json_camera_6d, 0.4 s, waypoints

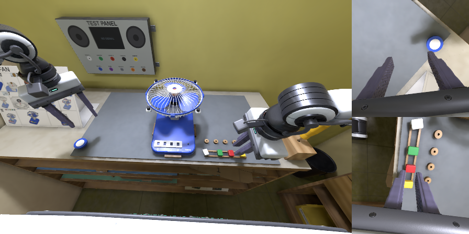R 226 115 426, 1 52 85, 5 -85 52, 20. L -358 4 451, -4 61 79, -74 51 -44, 71. Camera 489, 0 -65 -76
{"right": {"position": [0.226, 0.115, 0.426], "rotation": [-0.999, -0.035, 0.033, 0.047, -0.850, 0.524], "gripper": 0.020}, "left": {"position": [-0.358, 0.004, 0.451], "rotation": [0.673, 0.601, -0.431, -0.739, 0.512, -0.438], "gripper": 0.071}}

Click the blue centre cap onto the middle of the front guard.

{"right": {"position": [0.226, 0.118, 0.432], "rotation": [-0.999, -0.036, 0.035, 0.049, -0.849, 0.525], "gripper": 0.020}, "left": {"position": [-0.418, 0.071, 0.466], "rotation": [0.680, 0.557, -0.477, -0.733, 0.514, -0.445], "gripper": 0.071}}
